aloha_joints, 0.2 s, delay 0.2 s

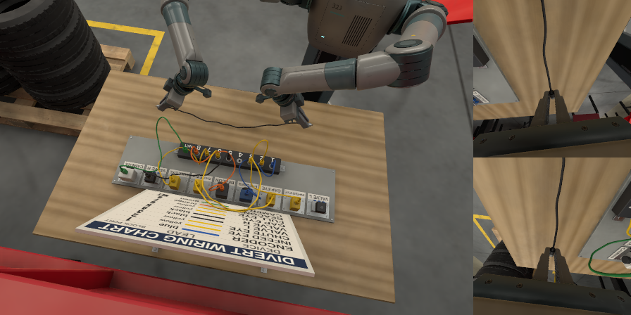R joints 109 56 -117 100 -112 96 -58, 626 -545 940, 11 -57 -81, 98 17 1, 13. L joints 111 -9 -116 85 -58 100 10, 492 -22 942, -17 56 -81, -95 -31 -1, 13. Torso joints 632. Base. Camera 1068 -90 1773, -38 -13 -92, -37 93 2
[1.942, -0.161, -2.032, 1.476, -1.009, 1.740, 0.177, 0.10, 1.904, 0.986, -2.037, 1.741, -1.961, 1.682, -1.018, 0.10, 0.632, 0.000, 0.000, 0.000]

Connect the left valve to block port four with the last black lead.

[2.067, 0.118, -1.935, 1.551, -0.968, 1.584, 0.335, 0.00, 1.960, 0.892, -1.860, 1.469, -1.550, 1.813, -0.815, 0.00, 0.633, 0.000, 0.000, 0.000]
